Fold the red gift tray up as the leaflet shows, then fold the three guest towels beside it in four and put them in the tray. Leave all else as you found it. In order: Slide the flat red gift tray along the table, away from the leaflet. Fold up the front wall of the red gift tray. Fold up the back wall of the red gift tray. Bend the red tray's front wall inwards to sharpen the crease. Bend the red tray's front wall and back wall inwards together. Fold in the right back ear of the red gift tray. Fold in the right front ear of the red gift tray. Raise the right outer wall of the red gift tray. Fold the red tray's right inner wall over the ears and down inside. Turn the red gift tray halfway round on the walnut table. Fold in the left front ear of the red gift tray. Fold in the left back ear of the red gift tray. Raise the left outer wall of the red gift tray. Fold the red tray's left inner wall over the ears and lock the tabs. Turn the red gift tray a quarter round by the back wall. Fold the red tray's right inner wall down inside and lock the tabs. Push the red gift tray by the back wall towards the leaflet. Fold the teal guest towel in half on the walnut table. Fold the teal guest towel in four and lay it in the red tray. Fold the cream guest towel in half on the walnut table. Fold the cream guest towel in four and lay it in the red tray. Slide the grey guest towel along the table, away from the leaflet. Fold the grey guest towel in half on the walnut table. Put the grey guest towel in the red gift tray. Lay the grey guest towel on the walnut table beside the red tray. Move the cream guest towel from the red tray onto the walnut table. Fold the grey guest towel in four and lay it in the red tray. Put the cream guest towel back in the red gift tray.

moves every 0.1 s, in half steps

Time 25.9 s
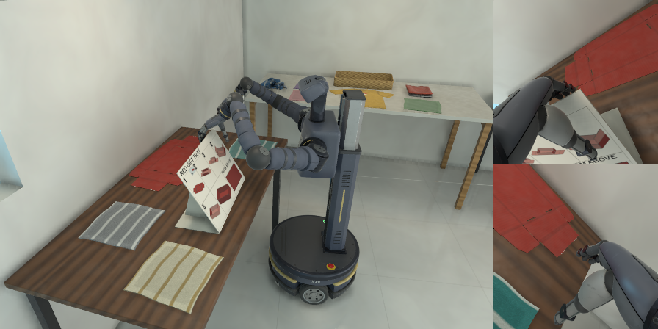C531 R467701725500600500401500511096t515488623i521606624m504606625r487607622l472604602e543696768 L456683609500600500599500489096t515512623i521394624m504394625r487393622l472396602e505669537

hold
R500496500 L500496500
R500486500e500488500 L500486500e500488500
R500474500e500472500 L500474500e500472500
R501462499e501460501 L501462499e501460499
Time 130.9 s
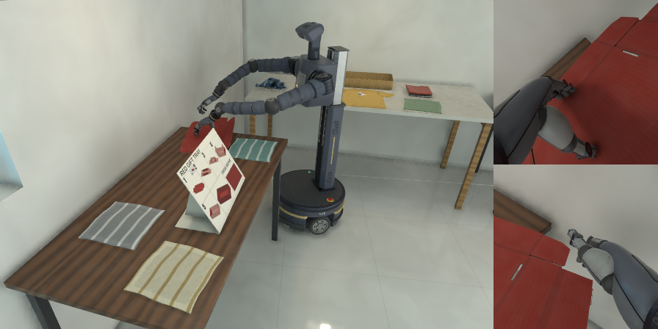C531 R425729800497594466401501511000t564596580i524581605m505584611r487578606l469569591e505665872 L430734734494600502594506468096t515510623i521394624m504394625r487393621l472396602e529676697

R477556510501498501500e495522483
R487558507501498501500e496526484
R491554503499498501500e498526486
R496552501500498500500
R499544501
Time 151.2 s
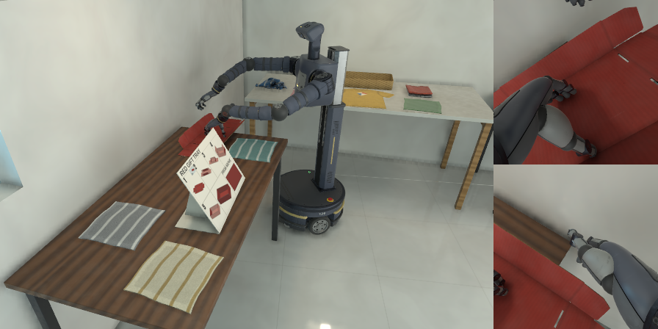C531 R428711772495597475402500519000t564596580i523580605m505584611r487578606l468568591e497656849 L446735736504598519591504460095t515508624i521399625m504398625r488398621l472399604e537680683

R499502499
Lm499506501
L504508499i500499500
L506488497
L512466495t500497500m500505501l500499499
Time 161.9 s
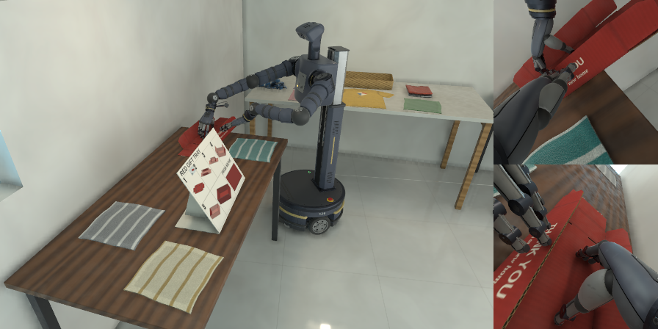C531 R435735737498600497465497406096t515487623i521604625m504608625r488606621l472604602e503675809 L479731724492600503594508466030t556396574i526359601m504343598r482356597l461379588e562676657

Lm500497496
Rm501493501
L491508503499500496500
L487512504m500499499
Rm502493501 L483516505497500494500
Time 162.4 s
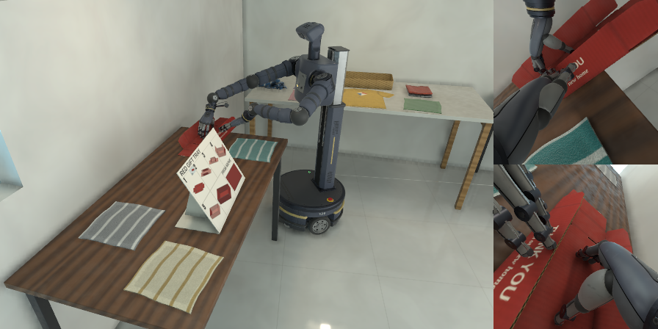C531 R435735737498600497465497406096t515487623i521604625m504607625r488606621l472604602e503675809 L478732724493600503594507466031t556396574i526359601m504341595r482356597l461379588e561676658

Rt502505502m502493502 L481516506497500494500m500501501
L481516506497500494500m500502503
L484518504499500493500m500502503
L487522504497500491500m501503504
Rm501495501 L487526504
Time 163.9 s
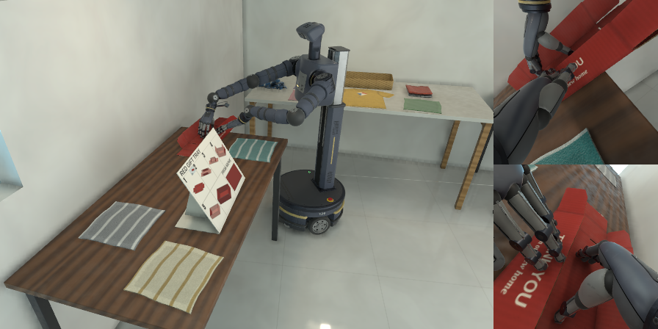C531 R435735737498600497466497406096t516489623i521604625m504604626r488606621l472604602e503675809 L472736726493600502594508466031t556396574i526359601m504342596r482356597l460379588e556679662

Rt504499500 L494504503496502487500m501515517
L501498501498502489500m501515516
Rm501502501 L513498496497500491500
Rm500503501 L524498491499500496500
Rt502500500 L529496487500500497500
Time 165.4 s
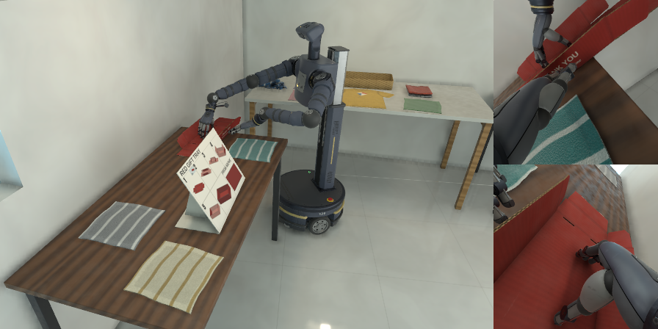C531 R435735737499600497466497406096t515487622i521604625m503608625r488606621l472604602e503675809 L492735720487599505593514466028t556396574i526359600m504348604r482356597l461381590e575677651

Rt502500500m500501501 L507512496
Rm500500501 Lm500499499
Rt503501500
Rt504502501m500499501
Rt503503501
Rt504503501
Rt502504501m500498501
Rt502505501
Rm500497501
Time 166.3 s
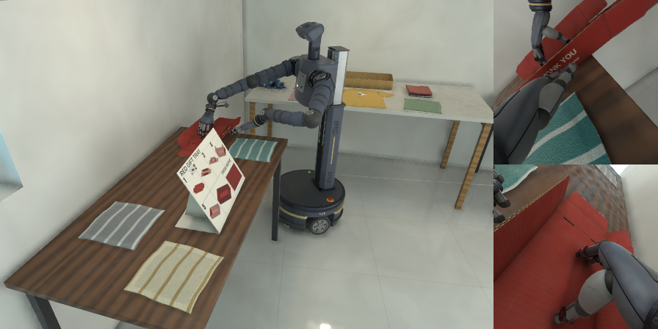C531 R435735737499600497466497406096t516488623i521604625m504609625r488606621l472604602e503675809 L493736719487599505593514466028t556396574i526359600m504347602r482356597l460379588e576677651

Rt502505501m500496501
Rt502505501
Rt502505501m500495501
Rm500494501
Rt502503500
Rm500493501
Rt502502500m500492502
Rt504502500
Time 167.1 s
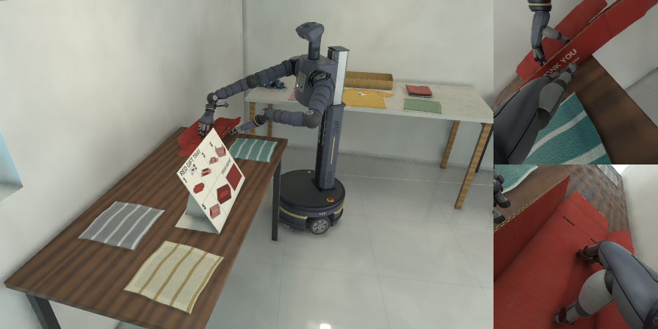C531 R435735737499600498466497406096t517489622i521604625m504609625r488606621l472604602e503675809 L493736719487599505593514466028t556396574i526359600m504347602r482356597l460379588e576677651

Rt503503500m500492501
Rt502503500m500492501
Rm500491501
hold
Rm500492502
hold
hold
Rt501503501
hold
hold
Rt500503501m501493502
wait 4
R501508504t499503500
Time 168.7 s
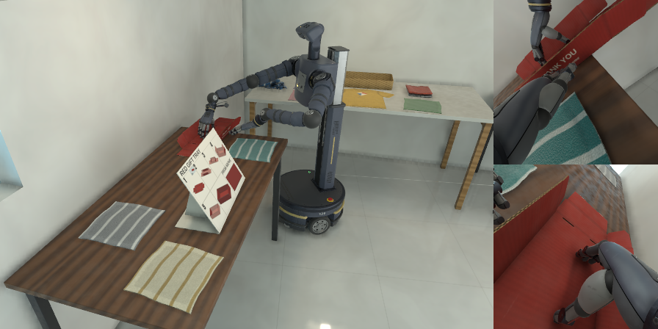C531 R435735737499600497466497406096t517489622i521604625m504606626r488606621l472604602e503675809 L493736719487599505593514466028t556396574i526359600m504347602r482356597l460379588e576677651

R501502504
R501492504e493488510
R501484504t499498501m501495501
R501476504t499496501m501500500
R500474503500502500500m500505499
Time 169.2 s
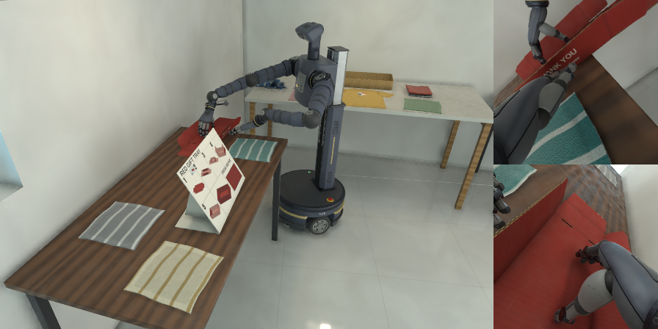C531 R435732737499600498466498406096t516489623i521604625m505600627r488606621l472604602e501672812 L492736719487599505593514466028t556396574i526359600m504347602r482356597l460379588e576677651

R500474503499512499500m499506498 L498498507
R499472501496522498500 L498496515
R497472506496530498500 L499494520
R500472506496532498500m500501500 L501494521
R500472506493534498500 L501494521
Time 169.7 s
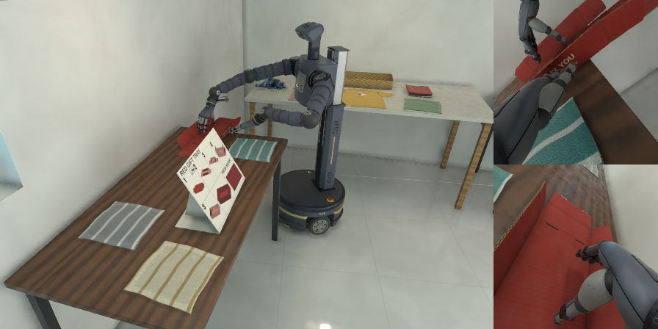C531 R434725738500600496447496415096t515488623i521604625m504606625r488606621l472604602e498668821 L492735723487599505593514466028t556396574i526359600m504347602r482356597l460379588e574678652

R497470506493534498500e490466528 L499494520
R497470508493536498500 L498496521
R495470510493536498500 L498496518
R495474513494536497500 L500496511
R494474514494536497500
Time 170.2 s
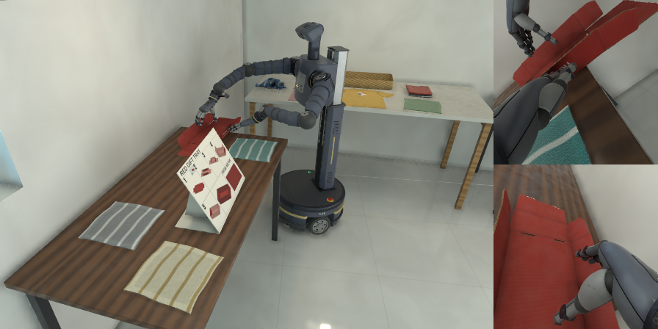C531 R433717741499599490423492437096t515488623i521604625m504607625r488606621l472604602e496659827 L492733728487599505593514466028t556396574i526359600m504347602r482356597l460379588e571680654

R494476517494534497500
R491480519494534497500
R491484522494532500500
R491488522494532500500e498482507
R491494522496530498500e501482507
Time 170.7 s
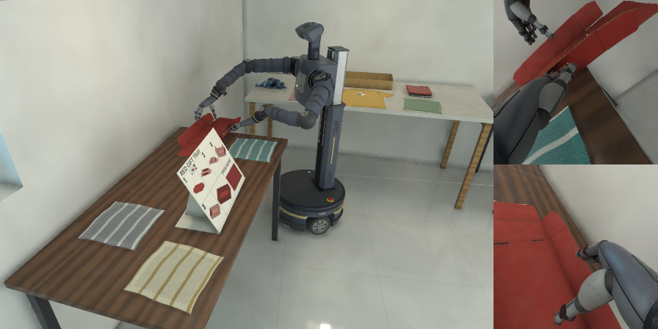C531 R431712746496599485407491464096t515488623i521604625m504607625r488606621l472604602e496654831 L492733728487599505593514466028t556396574i526359600m504347602r482356597l460379588e570680654

R491496522496530498500
R491502522496528498500
R489502521496524498500
R492504518496522498500
R494504514496520498500
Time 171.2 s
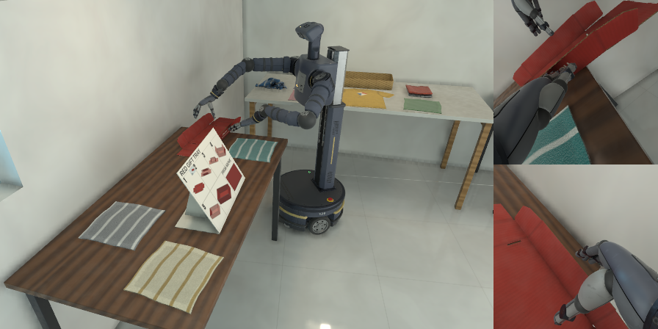C531 R428712751493598482401491488096t515488623i521604625m504607625r488606621l472604602e496653832 L492733728487599505593514466028t556396574i526359600m504347602r482356597l460379588e571680654

R497504508499512499500
hold
hold
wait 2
L501500501
L504500502
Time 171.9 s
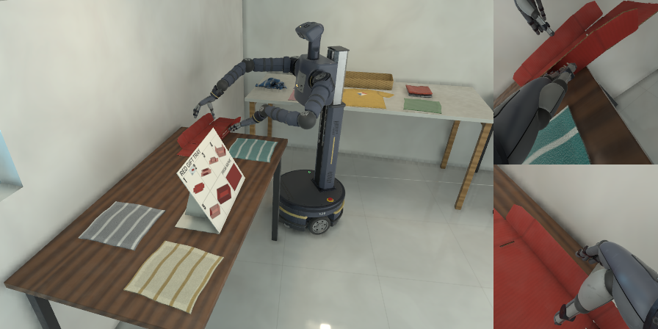C531 R428713752493598482401492493096t515488623i521604625m504607625r488606621l472604602e496653832 L492733728487599505593514466028t556396574i526359600m504347602r482356597l460379588e570680654

hold
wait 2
Rt505503501i500504499
Rt532522502i501514494m500508499r499503499l500501500
Rt555552490i503524487m500521495r498512496l498504497
Rt553579470i504529480m500535486r497527486l494507495
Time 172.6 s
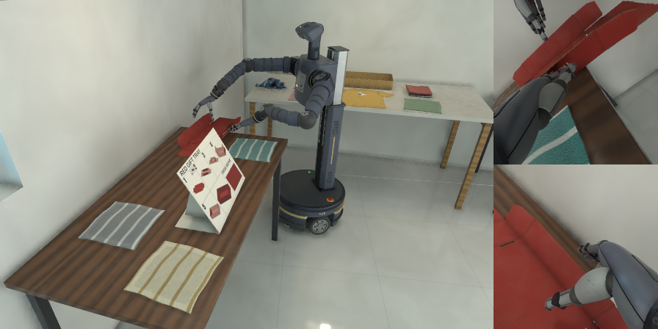C531 R428713752493598482401492493094t548508624i522618619m504616624r487611620l472604602e496653832 L492733728487599505593514466028t556396574i526359600m504347602r482356597l460379588e571680654

Rt518588454i504525479m500532484r496528484l491514488
Rt485568460i503516484m500521487r497524482l490516485
Ri502508491m500512489l494511489
Rt490511492i501503496m500505494l496508492
Rt496502500i499484509m501493504r500498501l499501498
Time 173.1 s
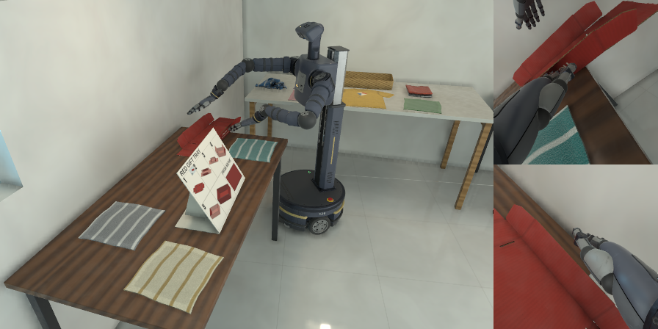C531 R428713752493598482401492493029t559601575i526640601m504651604r483644599l462618591e496653832 L492733728487599505593514466028t556396574i526359600m504347602r482356597l460379588e571680654

Rt502498503i497461512m501467516r501480513l501493504
Rt504496503i497449505m501447511r503455514l504473510
Rt504495503i498461495m500448501r503448504l506458503
Rt503497502r502458494l505461494
Rt502498501i500493496m500488496r501479493l503478492
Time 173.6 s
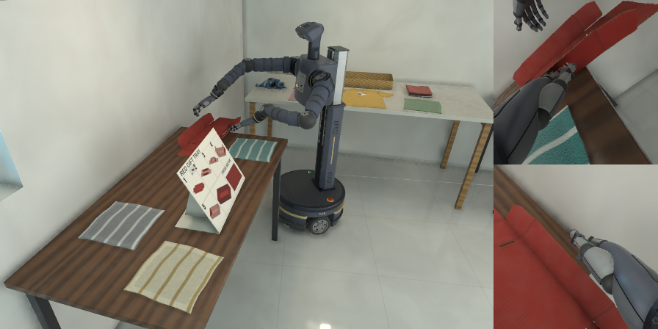C531 R428713752493598482401492493000t563597580i523584608m505590615r486587609l467577596e496653832 L492733728487599505593514466028t556396574i526359600m504347602r482356597l460379588e571680654

Ri500496497m500494497
Ri500498498l501498499
R492502500500502500500
R476508501500506500500
R463516501499510499500
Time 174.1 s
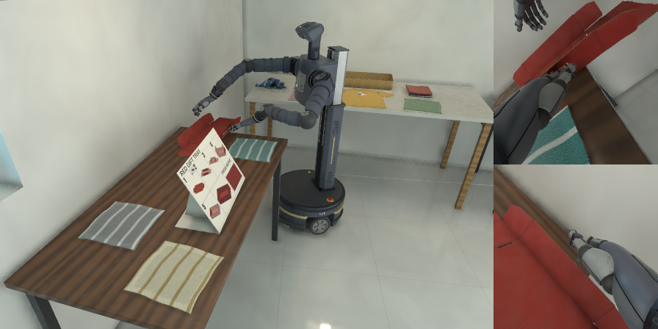C531 R425713752493598482400492495000t564596580i523581605m505584612r487579606l469569592e496654830 L492733728487599505593514466028t556396574i526359600m504347602r482356597l460379588e571680654

R456522503499512499500
R457532501500512500500
R463542499499514501500
R475548496499514501500
R489552494499514501500
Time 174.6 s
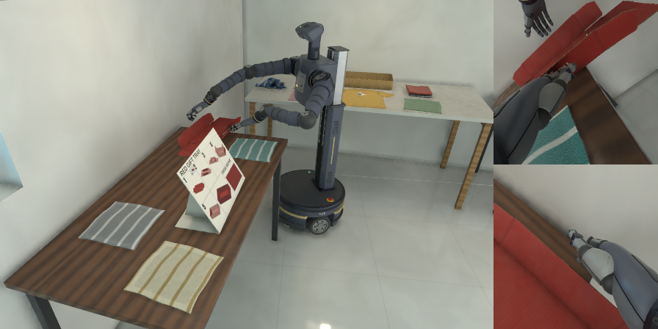C531 R415723752492598482401493507000t564596580i523581605m505584612r487579606l469569592e498663818 L492733728487599505593514466028t556396574i526359600m504347602r482356597l460379588e571680654

R504548493500514500500
R517538492499512499500e505512485
R519522494500508500500
R510510496
hold
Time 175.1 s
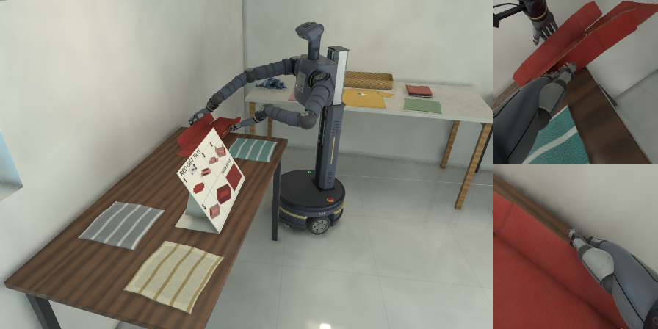C531 R418731750490598483401493516000t564596580i523581605m505584612r487579606l469569592e499666814 L492733728487599505593514466028t556396574i526359600m504347602r482356597l460379588e571680654

hold
hold
R504496499 L496498501
R509494497 L490496504
R510492496499500501500 L490496504
R513492496 L491496505
